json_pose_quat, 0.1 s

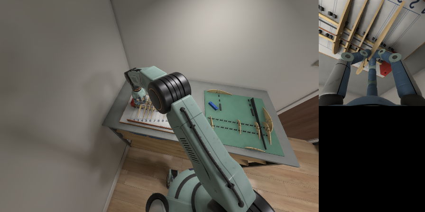R 459 450 80, 0 -5 -100, 0 100 -5, 1, tips 0 -10 146, 6 5 144, -6 5 145. Base. Camera 37 224 737, 53 11 -84, 20 -98 0
{"arm": {"position": [0.459, 0.450, 0.080], "rotation": [0.000, -0.002, -1.000, 0.024], "gripper": 0.001, "thumb": [0.000, -0.010, 0.146], "index": [0.006, 0.005, 0.144], "middle": [-0.006, 0.005, 0.145]}, "base": [0.000, 0.000, 0.000]}

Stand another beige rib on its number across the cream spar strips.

{"arm": {"position": [0.459, 0.450, 0.068], "rotation": [-0.005, -0.002, -1.000, 0.027], "thumb": [0.000, 0.006, 0.137], "index": [-0.008, -0.006, 0.134], "middle": [0.008, -0.006, 0.134]}}
